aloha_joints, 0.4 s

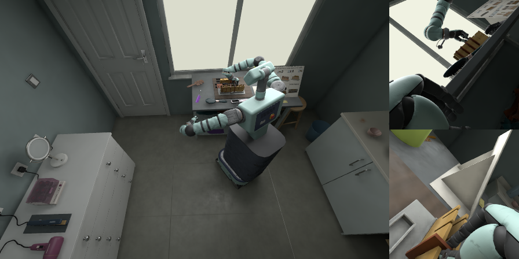R joints 109 43 -108 82 -119 131 -51, 507 -213 870, -6 -5 -100, -55 -83 8, 0, tips 13 32 104, 14 45 106, 5 38 52. L joints 43 71 -80 76 -137 -67 -134, 463 296 706, 35 -60 -71, -24 68 -69, 18, tips 13 -24 105, 18 -55 105, 3 -55 106. Torso joints 180. Base. Camera -398 812 1996, 49 -28 -82, -54 -84 -4
[0.750, 1.239, -1.398, 1.324, -2.391, -1.174, -2.343, 0.23, 0.013, -0.024, 0.105, 0.018, -0.055, 0.105, 0.003, -0.055, 0.106, 1.907, 0.751, -1.890, 1.429, -2.074, 2.282, -0.886, 0.00, 0.013, 0.032, 0.104, 0.014, 0.045, 0.106, 0.005, 0.038, 0.052, 0.180, 0.000, 0.000, 0.000]

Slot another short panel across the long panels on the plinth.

[0.750, 1.239, -1.398, 1.325, -2.391, -1.173, -2.343, 0.23, 0.013, -0.024, 0.105, 0.018, -0.055, 0.105, 0.003, -0.055, 0.106, 1.895, 0.750, -1.886, 1.430, -2.076, 2.270, -0.873, 0.01, 0.013, 0.031, 0.104, 0.014, 0.046, 0.106, 0.005, 0.038, 0.053, 0.180, 0.000, 0.000, 0.000]
